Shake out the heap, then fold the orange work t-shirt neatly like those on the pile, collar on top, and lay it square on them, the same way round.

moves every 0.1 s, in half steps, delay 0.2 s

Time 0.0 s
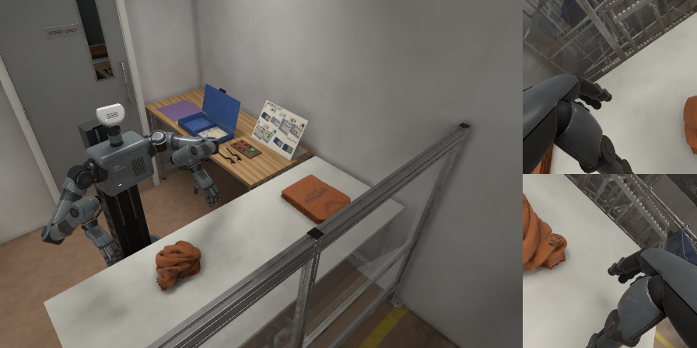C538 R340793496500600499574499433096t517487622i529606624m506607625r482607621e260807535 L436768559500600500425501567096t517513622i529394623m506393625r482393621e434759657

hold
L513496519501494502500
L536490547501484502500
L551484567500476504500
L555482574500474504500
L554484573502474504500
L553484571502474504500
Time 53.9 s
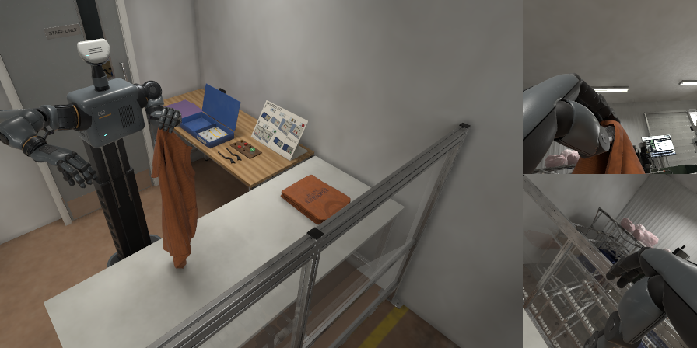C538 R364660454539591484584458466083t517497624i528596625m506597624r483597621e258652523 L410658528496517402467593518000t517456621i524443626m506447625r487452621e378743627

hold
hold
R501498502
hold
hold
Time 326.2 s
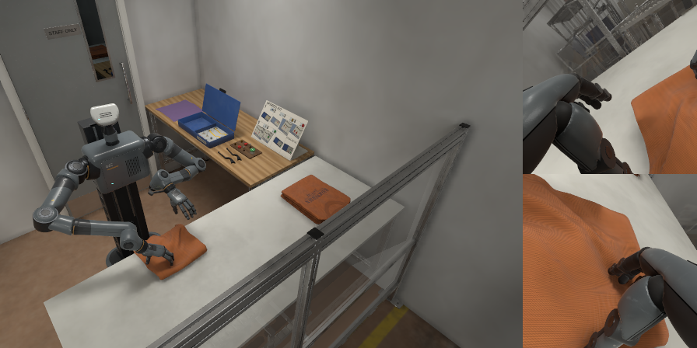C538 R380842525500600501598500520096t517490623i529606623m506605624r482605621e271767520 L402815580526594479427533559096t517513622i529394623m506393625r482393621e406812681

R514504483 B489500500
R515504480r500499501 B488500499
R517504479 B487500499
R520504476i500503498 B485500500
R520504476i500503498 B485500500
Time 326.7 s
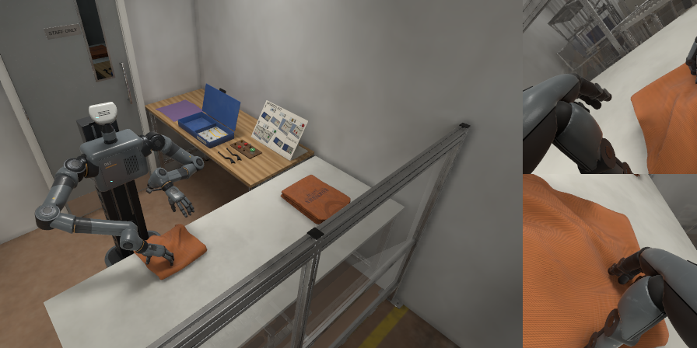C538 R380842524500600501598500520096t517490623i529606623m506605624r482604621e271768525 L398815584526594479427533559096t517513622i529394623m506393625r482393621e402812686

R522504475 B484500500
R524506474r500500499 B484500500
R523504472 B483500500
R521504473r500501499 B483500500
R523504472i500504498m500501501r500501500 B483500500
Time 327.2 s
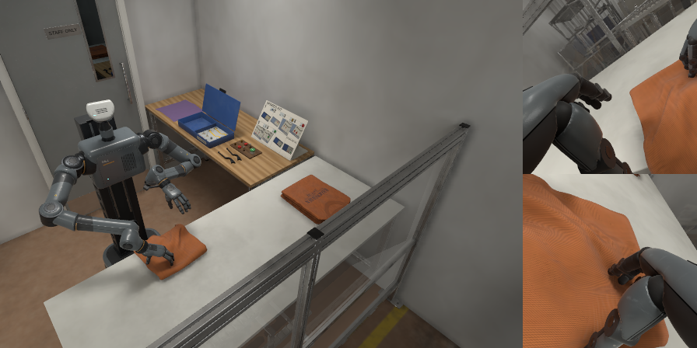C538 R380842524500600501598500520096t517490623i529605624m506604625r482604621e272770530 L393815590526594479427533559096t517513622i529394623m506393625r482393621e398812691

R523504472i500504498 B484500500
R524506474i500504498 B484500500
R522506475i501505497e536500506 B484500500
R522506475 B485500500
R520506476m500501500 B486500500
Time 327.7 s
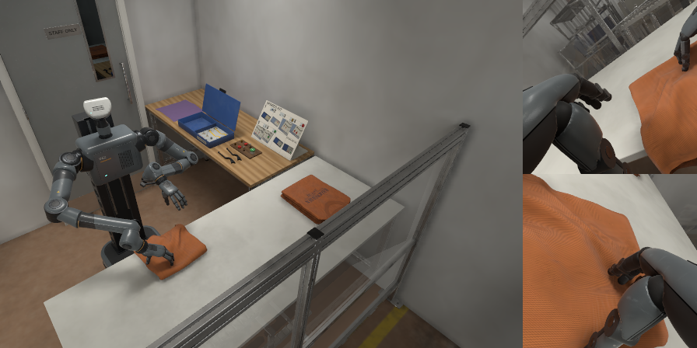C538 R380842524500600501598500520096t517490623i529605624m506604625r482605621e274771540 L387815597526594479427533559096t517513622i529394623m506393625r482393621e391812699

R519506479i500501500 B486500500
R517506479i500499500m500500499 B487500500
R516504482 B489500500
R514504483t500504501i500497501m500499500r500496500 B490500500
R512504484t500509502i500495502m500497501r501494500 B491500501
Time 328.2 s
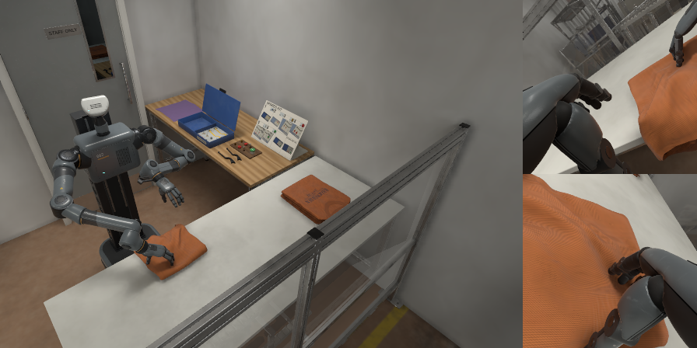C538 R380842524500600501598500520096t517490623i529606623m506605624r482605621e277773548 L382815603526594479427533559096t517513622i529394623m506393625r482393621e386812705

R510504487t500509502i499494502m500496500r501493500 B492500501
R507504490498500501500t500505501m500496500 B494500500
R506506493t500501500i500498501 B496500500
R504506494r500498500 B498500500
Rt500499500r500498500
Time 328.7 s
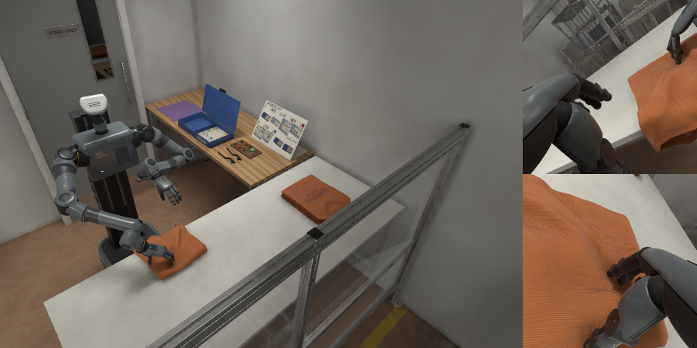C538 R380842525500600500598500521087t517497625i529601625m506601624r483598621e278774552 L379815606526594479427533559096t517513622i529394623m506393625r482393621e384812708

hold
Rt500499500
hold
hold
R500500500500500500500
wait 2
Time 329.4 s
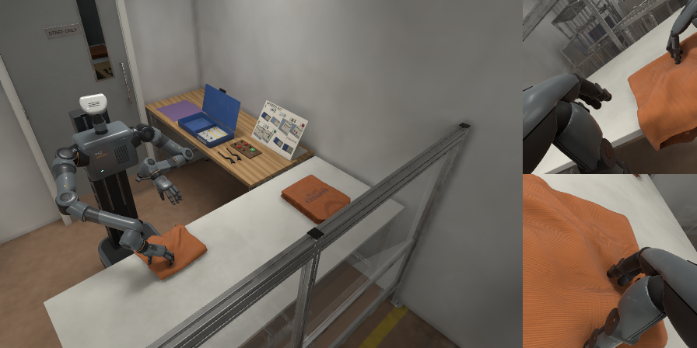C538 R380842525500600501598500521089t517496624i529601625m506601624r483596621e278774552 L379815606526594479427533559096t517513622i529394623m506393625r482393621e383812708

hold
hold
hold
hold
hold
hold
hold
hold
hold
hold
hold
hold
hold
Rt500499500
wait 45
L497512503492504491500
L495526509483510481500
R500502500 L492532512480512478500
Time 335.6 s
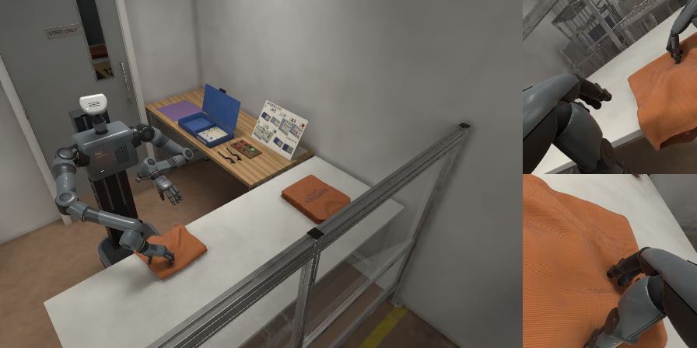C538 R380842525500600501598500521090t517494624i529601625m506600624r483596621e278774552 L379815606526594478427534559096t517513622i529394623m506393625r482393621e383811710

L490530511478512479500
L491532508478512479500
L491532508480512478500
L491532510480512478500
L493532510480512478500
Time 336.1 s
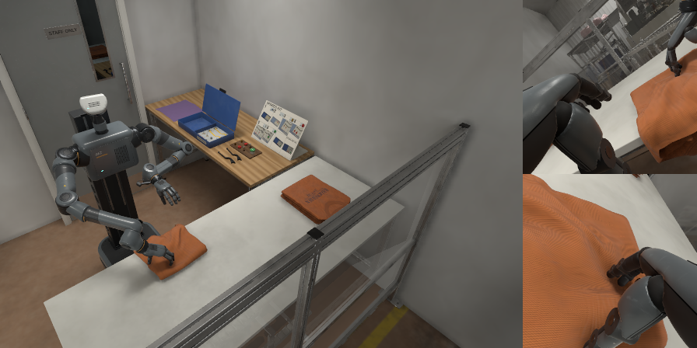C538 R380842525500600501598500521090t517494624i529601625m506600624r483596621e279774552 L377822608539583460441556558096t517513622i529394623m506393625r482393621e381807724

L496536506479508481500
L496540502478506484500
L497540499478506484500
L498540501479504483500
L498540501479504483500
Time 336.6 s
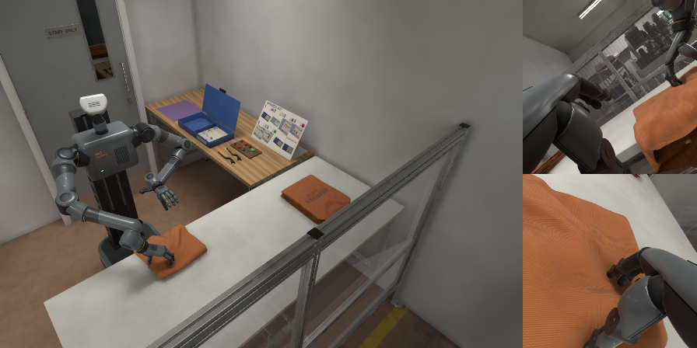C538 R380842525500600501598500521090t517494624i529601625m506600624r483596621e279774552 L376831609549564441458577549096t517513622i529394623m506393625r482393621e378805730

L497540499478506484500
L499540498478506484500
L499540498478504484500
L497540499479504483500
L497538499479504483500
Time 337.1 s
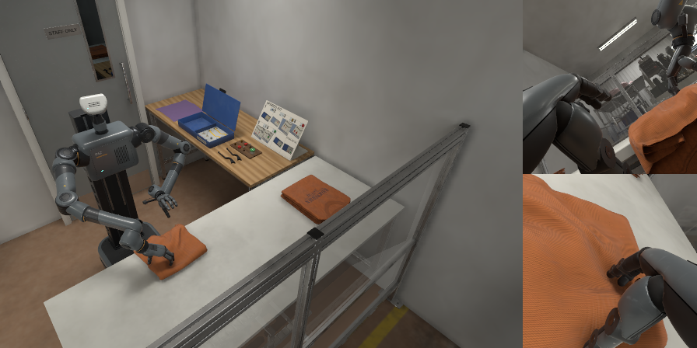C538 R380842525500600501598500521090t517494624i529601625m506600624r483596621e278774552 L375842609555540427475592532096t517513622i529394623m506393625r482393621e376811725

L500524500
L502508499497502497500
hold
hold
L500500500
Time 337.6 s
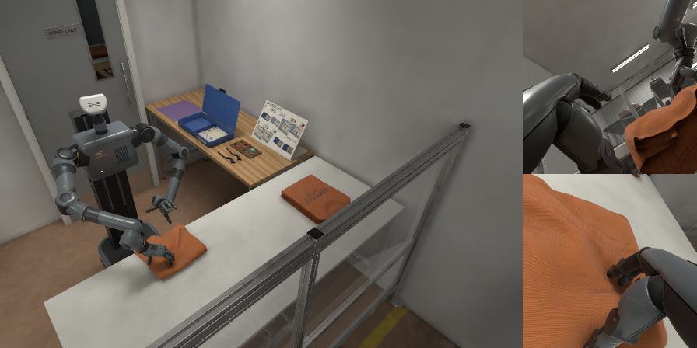C538 R380842525500600501598500521090t517494624i529601625m506600624r483596621e278774552 L375848609556525421485597521096t517513622i529394623m506393625r482393621e375814721

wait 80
Lt500501500i500499500
Lt500505498i501494497m500497498r500499499
Lt500513494i502484491m500489494r499493496
Lt500518489i502479486m500482488r498485490
Lt500518488i502480485m500481486r498483488
